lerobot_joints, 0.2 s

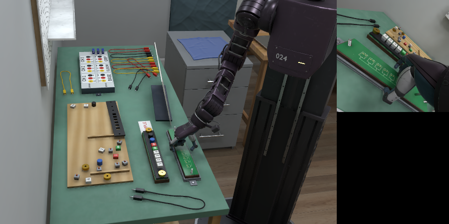R joints -38 19 -4 116 -23 -57 72, 238 -271 22, 4 3 -100, 71 -70 1, 39, tips 13 4 97, 12 75 97, 5 37 62, -8 34 55, -18 32 49. Torso joints 775. Base. Camera 1223 226 896, -73 -42 -54, -54 84 7
{"j1.pos": -38.3, "j2.pos": 18.8, "j3.pos": -3.6, "j4.pos": 116.3, "j5.pos": -22.6, "j6.pos": -56.8, "j7.pos": 72.0, "grip.pos": 48, "thumb_x.pos": 12.7, "thumb_y.pos": 4.2, "thumb_z.pos": 96.6, "index_x.pos": 12.3, "index_y.pos": 74.7, "index_z.pos": 96.8, "middle_x.pos": 5.0, "middle_y.pos": 36.5, "middle_z.pos": 61.9, "ring_x.pos": -8.0, "ring_y.pos": 33.5, "ring_z.pos": 54.8, "little_x.pos": -17.9, "little_y.pos": 32.3, "little_z.pos": 48.7, "t1.pos": 775.1, "forward.pos": 0.0, "left.pos": 0.0, "turn_left.pos": 0.0}

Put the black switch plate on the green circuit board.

{"j1.pos": -40.6, "j2.pos": 21.5, "j3.pos": -1.1, "j4.pos": 123.9, "j5.pos": -18.3, "j6.pos": -61.7, "j7.pos": 69.7, "grip.pos": 48, "thumb_x.pos": 13.2, "thumb_y.pos": 4.5, "thumb_z.pos": 96.0, "index_x.pos": 12.3, "index_y.pos": 74.6, "index_z.pos": 96.9, "middle_x.pos": 5.0, "middle_y.pos": 36.5, "middle_z.pos": 62.1, "ring_x.pos": -8.1, "ring_y.pos": 33.8, "ring_z.pos": 54.8, "little_x.pos": -17.9, "little_y.pos": 32.4, "little_z.pos": 49.5, "t1.pos": 775.2, "forward.pos": 0.1, "left.pos": 0.1, "turn_left.pos": 0.0}
